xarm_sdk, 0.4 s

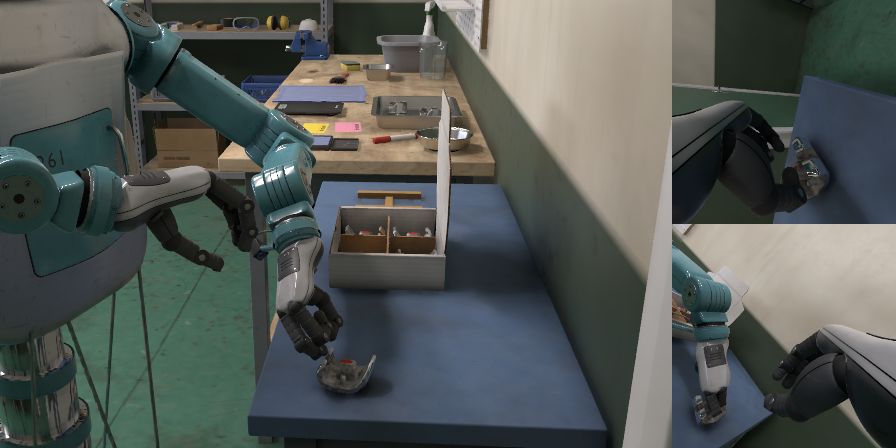R 439 -144 1103, 37 44 -82, 53 63 57, 19, tips 15 30 125, 21 64 126, 4 64 125. L 507 -9 925, 57 5 -82, -9 100 0, 13, tips 17 -27 107, 17 -67 108, 7 -43 74. Base. Camera 815 -790 1400, -34 88 -34, 93 36 -1
right.set_servo_cartesian([439.3, -143.5, 1102.6, 145.2, 0.0, 139.9])
right.set_gripper_position(164)
right.move_thumb(14.9, 30.2, 124.6)
right.move_index(21.0, 63.8, 125.8)
right.move_middle(3.8, 63.6, 125.1)
left.set_servo_cartesian([507.1, -9.4, 925.3, 180.0, 34.8, -174.9])
left.set_gripper_position(116)
left.move_thumb(17.1, -26.7, 106.7)
left.move_index(17.2, -66.6, 108.1)
left.move_middle(6.7, -43.1, 74.2)
base.move(0.0, 0.0, 0.0)

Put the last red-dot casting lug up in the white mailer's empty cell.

right.set_servo_cartesian([439.6, -143.7, 1102.4, 145.2, -0.1, 139.9])
right.set_gripper_position(163)
right.move_thumb(15.0, 29.7, 123.7)
right.move_index(21.0, 63.7, 125.8)
right.move_middle(3.8, 63.9, 125.0)
left.set_servo_cartesian([526.6, -7.2, 898.3, 180.1, 34.9, -174.9])
left.set_gripper_position(126)
left.move_thumb(16.9, -25.9, 106.8)
left.move_index(16.8, -67.1, 108.0)
left.move_middle(6.6, -43.1, 74.3)
base.move(0.0, 0.2, 0.0)
